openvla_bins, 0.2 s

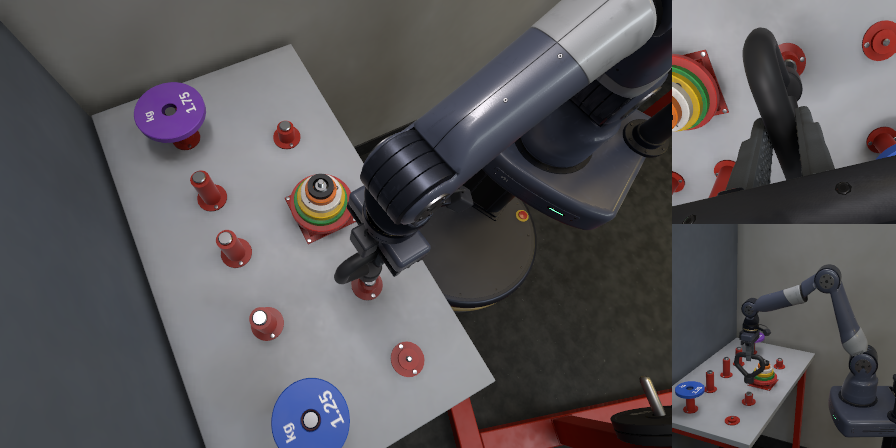R 61 38 561, -3 36 93, 53 80 -30, 22. Base. Camera 1558, 3 -36 -93

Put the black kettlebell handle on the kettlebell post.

114 99 129 129 118 103 24 128 128 128
